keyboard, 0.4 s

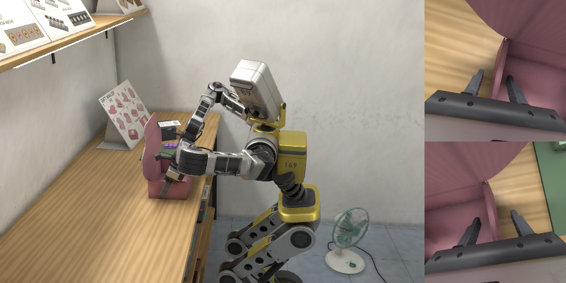R -170 820 1752, -44 90 4, 8 -1 100, 66. L -190 823 1522, -43 90 4, 9 0 100, 49. Base. Camera 863, 0 37 93, 100 0 0

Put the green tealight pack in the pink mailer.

R> d2 r49 w1 L> d1 r50 s1
